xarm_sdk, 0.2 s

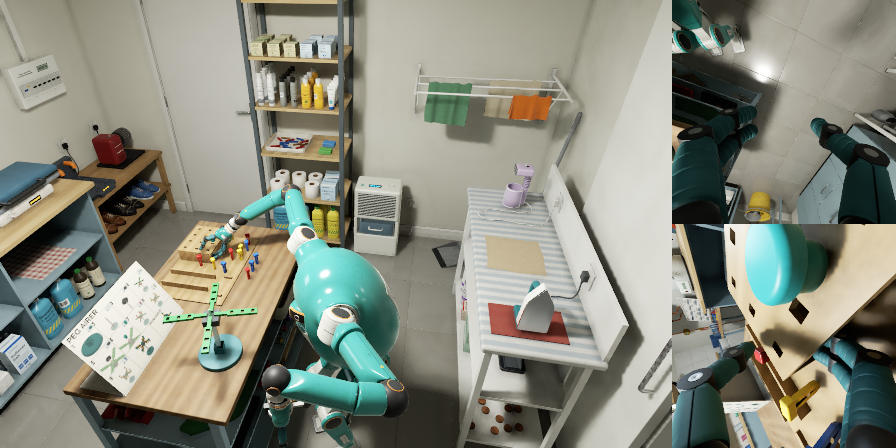R 468 -630 883, 78 8 -62, -62 -7 -78, 65, tips 0 -42 146, 12 41 147, -12 41 147. L 295 465 1042, 1 1 -100, 16 99 1, 59, tips 0 39 145, 12 -37 146, -12 -37 146. Base. Camera 322 1119 2201, -23 -78 -58, -96 29 -2
right.set_servo_cartesian([468.5, -630.3, 882.9, -128.7, -0.1, -83.9])
right.set_gripper_position(441)
right.move_thumb(0.0, -41.8, 145.8)
right.move_index(11.5, 40.6, 146.8)
right.move_middle(-11.5, 40.7, 146.9)
left.set_servo_cartesian([295.0, 465.2, 1041.9, 179.5, 0.5, 170.7])
left.set_gripper_position(399)
left.move_thumb(0.0, 38.9, 145.4)
left.move_index(11.5, -37.5, 146.3)
left.move_middle(-11.5, -37.5, 146.3)
base.move(0.0, 0.0, 0.0)

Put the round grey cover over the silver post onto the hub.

right.set_servo_cartesian([468.2, -631.1, 880.6, -128.7, -0.1, -83.9])
right.set_gripper_position(442)
right.move_thumb(0.0, -42.1, 145.9)
right.move_index(11.5, 40.9, 146.8)
right.move_middle(-11.5, 41.0, 146.9)
left.set_servo_cartesian([294.9, 465.1, 1041.8, 179.5, 0.5, 170.7])
left.set_gripper_position(402)
left.move_thumb(0.0, 39.1, 145.5)
left.move_index(11.5, -37.8, 146.3)
left.move_middle(-11.5, -37.8, 146.3)
base.move(-0.1, 0.0, 0.0)
